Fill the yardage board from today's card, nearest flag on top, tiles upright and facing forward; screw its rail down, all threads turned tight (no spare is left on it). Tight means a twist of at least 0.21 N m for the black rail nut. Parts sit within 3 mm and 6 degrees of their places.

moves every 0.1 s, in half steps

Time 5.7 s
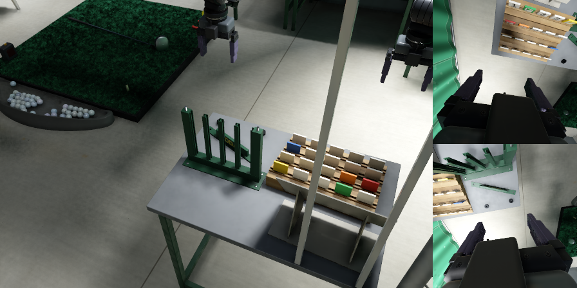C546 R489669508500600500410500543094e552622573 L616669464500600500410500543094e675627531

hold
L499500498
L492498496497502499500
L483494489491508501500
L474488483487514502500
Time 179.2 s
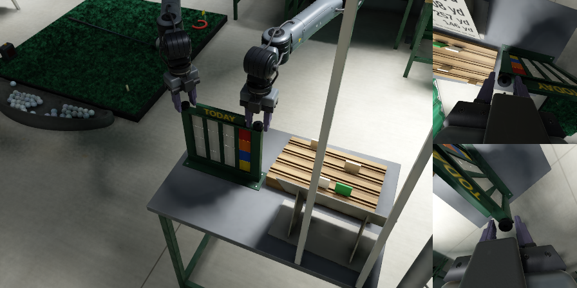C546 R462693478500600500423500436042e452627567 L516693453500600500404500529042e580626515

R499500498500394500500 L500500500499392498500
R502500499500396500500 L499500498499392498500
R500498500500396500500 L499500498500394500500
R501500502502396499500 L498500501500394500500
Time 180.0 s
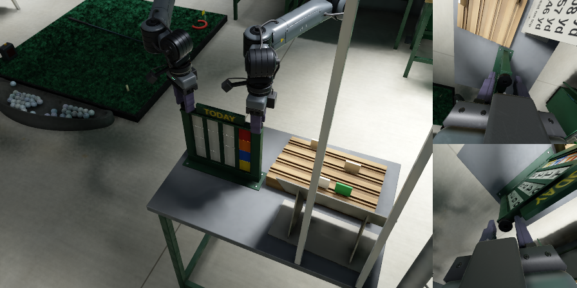C546 R462693478500600500567500426042e451628560 L516693453500600500478500402042e574627510

R500500500500406500460e501502483 L500500500500394500500e488504489
R500500500502440499460 L502500499502394499500e498502489
R503500501502478499460 L502500499502404499460e502500492
R502500499500496500500 L502500499500440500460
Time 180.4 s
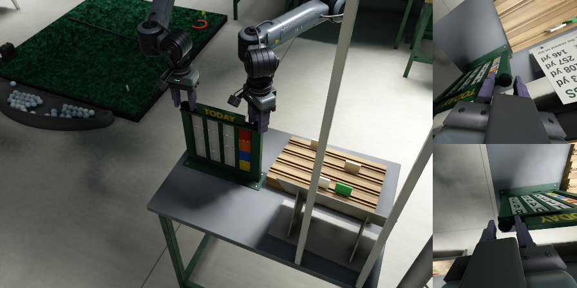C546 R462693478500600500593500464042e451628557 L516693452500600500553500415042e572628509

L499502503500476500460
R500500500500500500470
L499500498500498500466
L498498501500500500500
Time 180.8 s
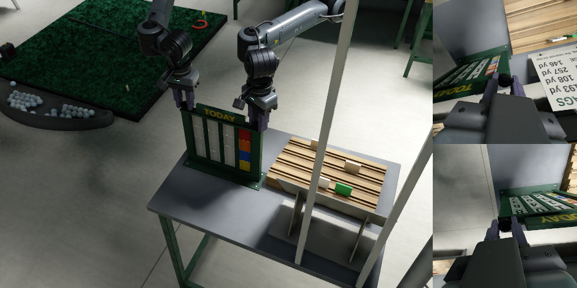C546 R462693478500600500593500464028e451628557 L517693452500600500563500422029e572628509

hold
hold
hold
R500500500500546500500 L498500501500546500500
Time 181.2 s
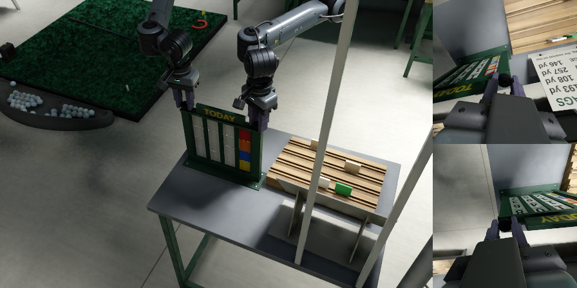C546 R462693478500600500592500460028e451628557 L517693452500600500559500419029e572628509

R500500500500590500500 L498500501500592500500
R500500500500604500500 L498500501500608500500
R500500500500606500500 L498500501500610500500
R498500501500606500500 L498500501500610500500
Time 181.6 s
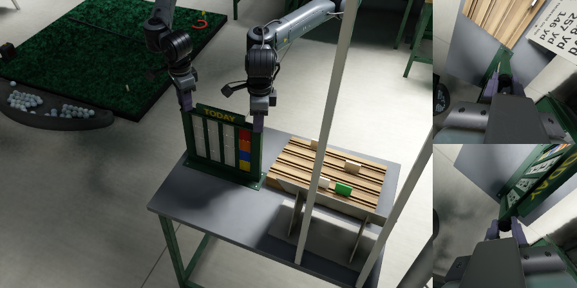C546 R462693478500600500537500407028e452628562 L517693452500600500482500402029e576627511

R498500501500606500500 L498500501500608500500
R498500501500606500500 L498500501500608500500
R498500501500606500500 L498500501500608500500
R498500501500606500500 L498500501500608500500
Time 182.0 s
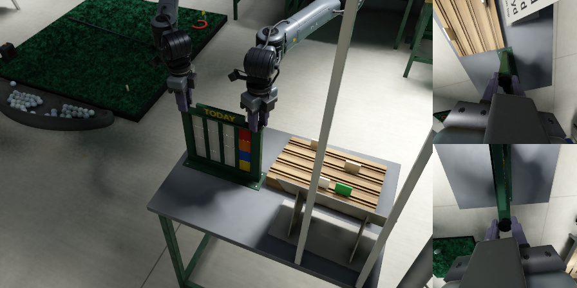C546 R462693478500600500458500409028e452627566 L517693452500600500415500447029e579626513

R498500501500606500500 L498500501500608500500
R498500501500606500500 L498500501500608500500
R498500501500606500500 L498500501500606500500
R498500501500606500500 L498500501500606500500
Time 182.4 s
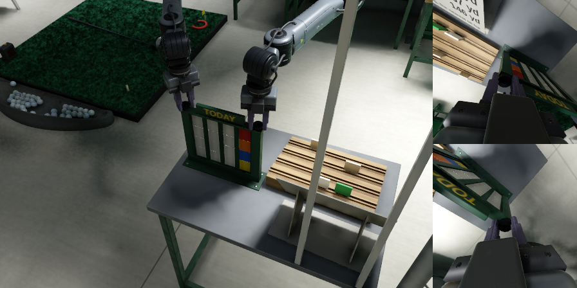C546 R462693478500600500405500468028e452627567 L516693452500600500403500525029e581626515

R499500503500604500500 L498500501500608500500
R499500503500604500500 L498500501500608500500
R499500503500606500500 L498500501500608500500
R499500503500604500500 L498500501500608500500
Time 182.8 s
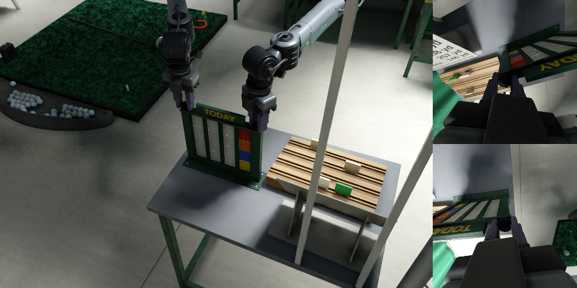C546 R462693478500600500411500546028e452627567 L516693452500600500453500588029e580626514

R499500503500604500500 L498498501500606500500
R501500502500606500500 L500498500500606500500
R501500502502606499500 L500500500500608500500
R501500502502604499500 L500500500500608500500
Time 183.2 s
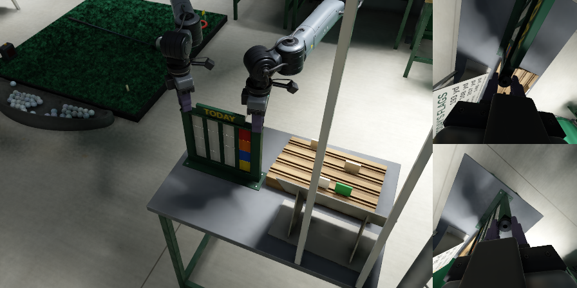C546 R462693478500600500472500596028e453628565 L516693452500600500533500594029e579626513

R501500502500604500500 L498500501500606500500
R501500502500604500500 L498500501500606500500
R501500502500604500500 L498500501500608500500
R500500500500606500500 L500500500500608500500
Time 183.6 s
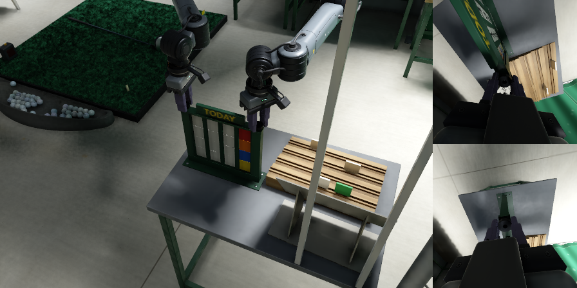C546 R462693478500600500550500587028e454628561 L516693452500600500592500540029e576627509

R500500500500598500500 L500498500500608500500
R500500500500560500500 L500498500500608500500e496502491
R500500500500522500514 L498498501500600500513e501500502
L498498501500562500500
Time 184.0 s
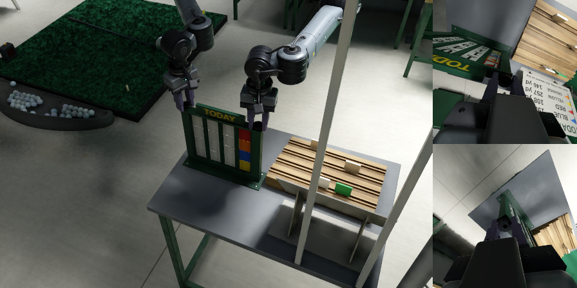C546 R462693478500600500578500562028e456628557 L517693452500600500594500467029e575628506

hold
L498498501500502500500
hold
hold
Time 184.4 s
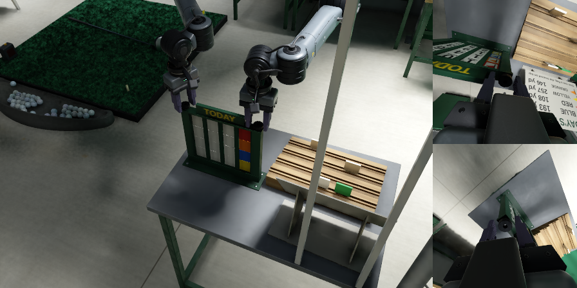C546 R461693478500600500578500563042e456628557 L516693453500600500593500463042e575628506

R500500500500492500500 L502502499500492500500
R500500500500454500500 L502502499500454500500
R500500500500414500500 L500500500500416500500
R499500503502398499500 L499500503500398500500
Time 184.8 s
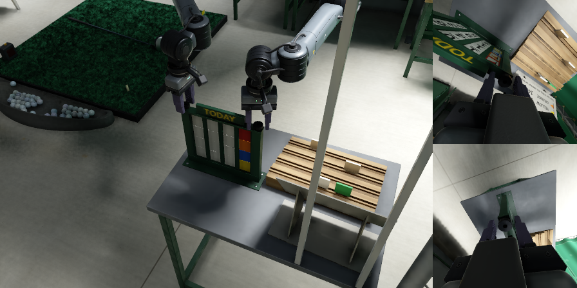C546 R462693478499600500544500590042e455628559 L516693453500600500600500505042e576627508

R500500500502396499500 L500500500500394500500
R502500499499394498500 L502500499500394500500
R500500500499394498500 L500500500500394500500
R498500501499396498500 L501500502500396500500
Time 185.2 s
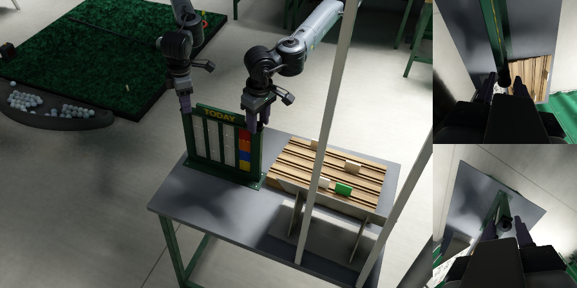C546 R462693478500600500466500594042e453628564 L516693453500600501565500576042e578627513

R500498500499396498500 L500498500497396499500
R502500499500396500500 L500500500499396498500
R500500500500396500500 L500500500500396500500
R498500501500394500500 L499500498500394500500
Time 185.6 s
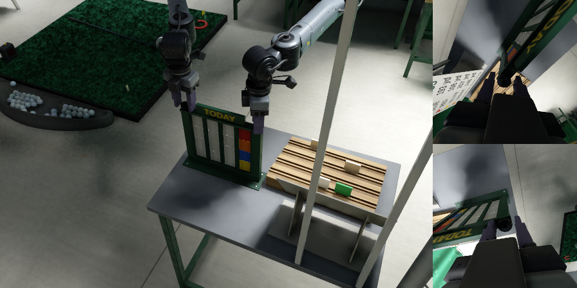C546 R461693478500600500409500541042e452627567 L516693453500600500490500600042e580626514

R501500502500394500500 L500500500500394500500
R499500498499396498500 L500500500500396500500
R499500498499396498500 L500500500500396500500
R502500499500396500500 L500500500500396500500
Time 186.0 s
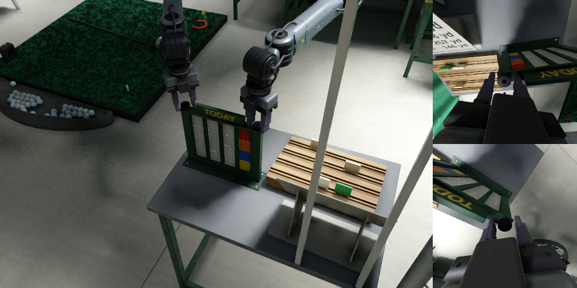C546 R462693478500600500407500462042e452627568 L516693453500600500421500562042e580626515

R500500500500394500500 L500500500499394498500
R500500500500394500500 L500500500499394498500
R500500500500396500500 L500500500500396500500
R500500500500396500500 L500498500500396500500
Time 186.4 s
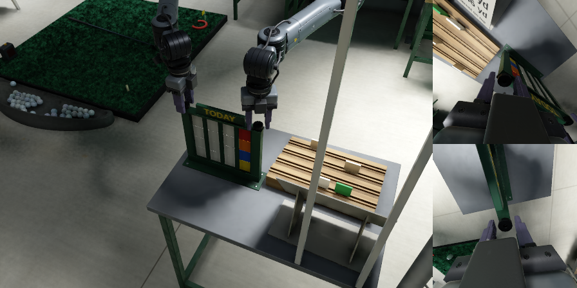C546 R461693478500600500463500407042e452627566 L516693453500600500401500486042e580626514

R500500500500396500500 L499498498500396500500
R500500500500396500500 L500500500500396500500
R500500500502394499500 L498502501500394500500
R500500500502394499500 L500500500500394500500
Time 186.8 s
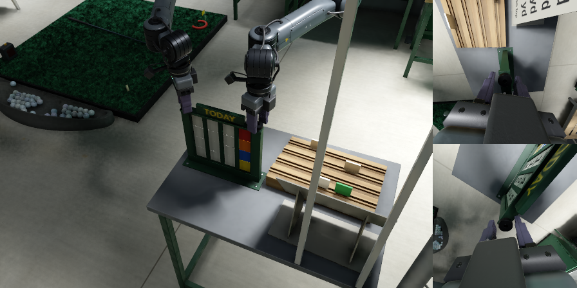C546 R462693478500600500542500409042e452628562 L516693453500600500442500419042e577627512

R502500499500396500500 L501500497500396500500
R500500500500398500500 L500500500500398500500
R500500500500406500460e498502479 L500500500499406498460
R502500499500442500460 L500500500501442497460
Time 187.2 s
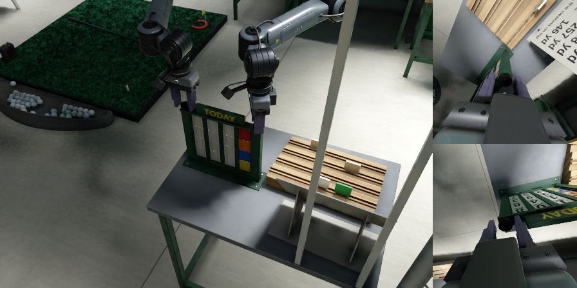C546 R462693478500600500591500460042e450628557 L516693453500600500510500401042e572628510

R501500502500478500460 L500500500502478499460
R500500500502494499500
R500500500502498499471 L500500500500500500466
hold
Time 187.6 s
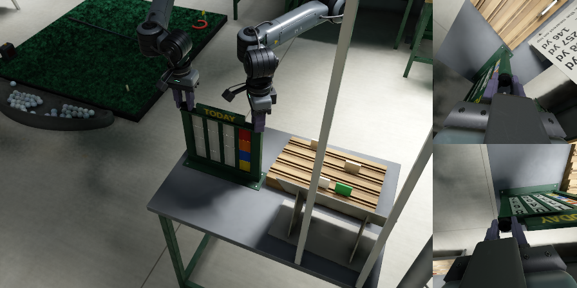C546 R462693478500600500594500465028e451629556 L516693452500600500515500401029e572628508

R500500500500502500500
hold
hold
R500500500500544500500 L501502502500544500500
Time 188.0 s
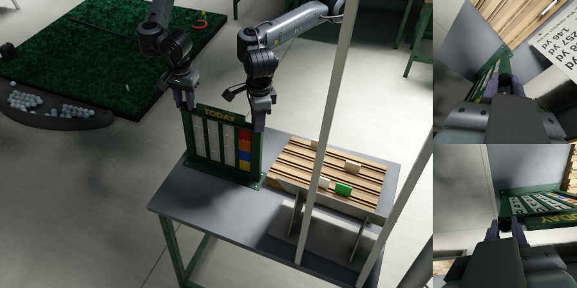C546 R462693478500600500592500460028e451629557 L516693452500600500510500401029e572628508

R500500500500590500500 L501502502500590500500
R500500500500606500500 L500502500500606500500
R500500500500606500500 L500502500500606500500
R498500501500606500500 L500502500500606500500
